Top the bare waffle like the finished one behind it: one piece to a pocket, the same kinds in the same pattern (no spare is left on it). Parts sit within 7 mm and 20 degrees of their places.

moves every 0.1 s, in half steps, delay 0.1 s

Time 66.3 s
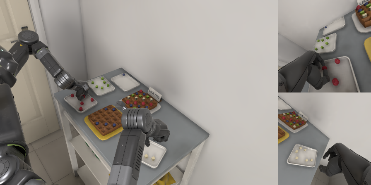C539 R522663379499600500574500567012t515527625i515566626m506544574r490540566l478539560e487638288 L434704482501600504466504406005t518468606i518440608m506456569r490460562l479460556e367636506

L527444485e527462489
L553452471
L576470460
L592486451
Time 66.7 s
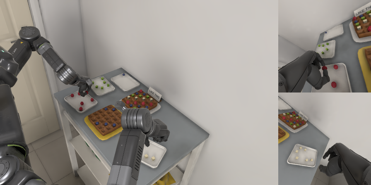C539 R521663379500600500574500567012t515527625i515566626m506544574r490540566l478539560e487639289 L442693478501600504466504406005t518468606i518440608m506456569r490460562l479460556e372629504

L593498449
L593502449e604494452
L590510451e592502451
L584516453e585508449
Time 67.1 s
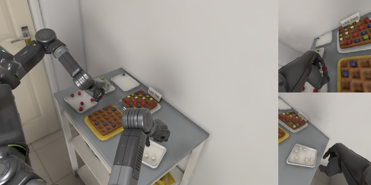C539 R522663379499600500574500567012t515527625i515566626m506544574r490540566l478539560e487638289 L460693469501600504466504406005t518468606i518440608m506456569r490460562l479460556e395627496

L560518467
L535510482
L512506493
hold
